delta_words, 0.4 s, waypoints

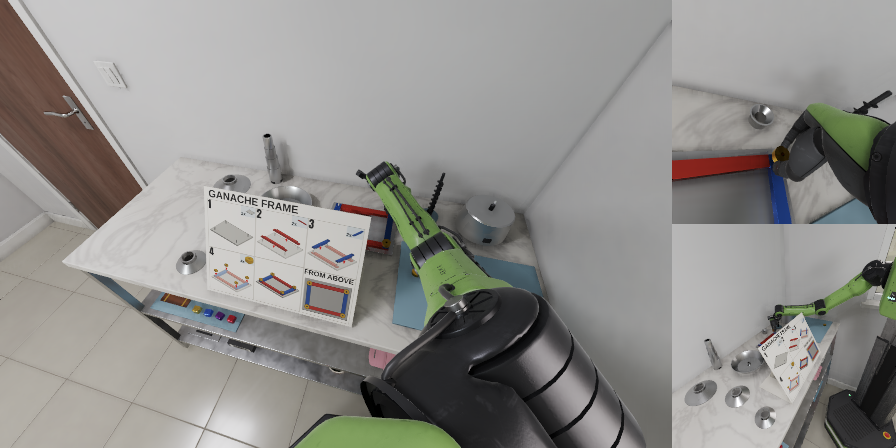R 192 638 645, 0 100 0, 74 0 67, 12, tips 15 29 124, 15 66 125, 7 45 62, -10 43 56. Base. Head -38 48. Camera 690, 0 74 67, 100 0 0

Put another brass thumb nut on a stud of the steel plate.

R down 2 tipaway 0 close 12t501512497i502488497m500500500r500500500 B500500500
